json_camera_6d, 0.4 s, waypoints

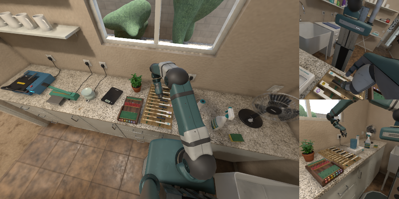R 105 -22 831, 36 58 73, -20 81 -55, 8, tips 15 30 124, 16 63 125, 6 43 74. Base. Head 10 56. Camera 949, 0 -56 -83
{"arm": {"position": [0.105, -0.022, 0.831], "rotation": [0.911, -0.048, -0.410, -0.203, 0.812, -0.546], "gripper": 0.008, "thumb": [0.015, 0.030, 0.124], "index": [0.016, 0.063, 0.125], "middle": [0.006, 0.043, 0.074]}, "base": [0.000, 0.000, 0.000], "head": [0.175, 0.977]}

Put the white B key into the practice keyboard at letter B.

{"arm": {"position": [0.104, 0.037, 0.919], "rotation": [0.911, -0.048, -0.410, -0.203, 0.813, -0.546], "gripper": 0.008, "thumb": [0.015, 0.030, 0.124], "index": [0.015, 0.063, 0.125], "middle": [0.006, 0.043, 0.075]}, "base": [0.000, 0.000, 0.000], "head": [0.174, 0.977]}
